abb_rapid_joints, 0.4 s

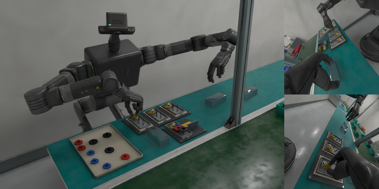R joints 109 52 -80 122 102 -62 -10, 444 -85 49, 0 0 -100, 17 98 0, 1, tips 15 33 124, 16 55 126, 7 44 68, -10 41 61, -22 40 55. L joints 127 73 -90 86 128 -91 -62, 502 380 121, 0 0 -100, -17 99 0, 59, tips 15 -10 125, 24 -84 125, 6 -84 125, -10 -40 66, -21 -39 60. Torso joints 89. Base. Camera 1400 -604 661, -78 46 -43, 54 84 -7
T_ROB_R: MoveAbsJ [109.4,51.6,-79.5,122.2,101.7,-62.2,-10.1], vmax, fine, tool0;
T_ROB_R: g_MoveTo 0.8;
T_ROB_R: Set_thumb [15.0,33.4,124.4];
T_ROB_R: Set_index [16.2,54.8,125.6];
T_ROB_R: Set_middle [6.7,43.5,67.8];
T_ROB_R: Set_ring [-9.9,40.7,60.5];
T_ROB_R: Set_little [-21.7,40.4,54.7];
T_ROB_L: MoveAbsJ [127.0,73.2,-90.1,85.6,127.8,-90.8,-61.8], vmax, fine, tool0;
T_ROB_L: g_MoveTo 59.5;
T_ROB_L: Set_thumb [15.2,-9.8,124.6];
T_ROB_L: Set_index [23.8,-84.3,125.3];
T_ROB_L: Set_middle [6.2,-84.2,125.5];
T_ROB_L: Set_ring [-9.6,-40.3,66.0];
T_ROB_L: Set_little [-21.2,-39.0,59.8];
Set_torso [88.9];
Set_base [0.0,0.0,0.0];

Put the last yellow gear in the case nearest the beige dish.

T_ROB_R: MoveAbsJ [108.0,51.9,-80.1,122.6,100.2,-61.2,-10.2], vmax, fine, tool0;
T_ROB_R: g_MoveTo 0.0;
T_ROB_R: Set_thumb [15.4,38.4,123.2];
T_ROB_R: Set_index [17.1,50.9,124.4];
T_ROB_R: Set_middle [6.6,43.5,67.6];
T_ROB_R: Set_ring [-10.0,40.5,60.8];
T_ROB_R: Set_little [-21.2,39.8,55.0];
T_ROB_L: g_MoveTo 59.8;
T_ROB_L: Set_thumb [15.4,-9.3,124.6];
T_ROB_L: Set_index [23.7,-83.7,125.3];
T_ROB_L: Set_middle [6.2,-83.9,125.4];
T_ROB_L: Set_little [-20.8,-38.9,59.6];
